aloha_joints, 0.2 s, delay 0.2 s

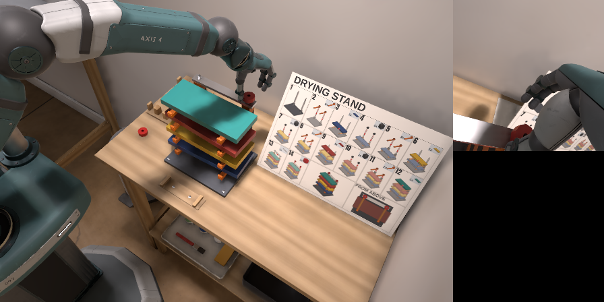R joints -68 36 79 28 -1, 300 636 261, 0 -1 -100, 37 93 0, 57, tips 11 5 124, 23 76 125, 6 76 125. Torso joints 608. Base. Camera 619 31 874, -34 51 -79, 83 56 1
[-1.188, 0.628, 1.377, 0.495, -0.009, 0.59, 0.011, 0.005, 0.124, 0.023, 0.076, 0.125, 0.006, 0.076, 0.125, 0.608, 0.000, 0.000, 0.000]

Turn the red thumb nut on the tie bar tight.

[-1.164, 0.697, 1.262, 0.541, 0.004, 0.44, 0.018, 0.019, 0.124, 0.023, 0.077, 0.125, 0.006, 0.076, 0.125, 0.608, 0.000, 0.000, 0.001]
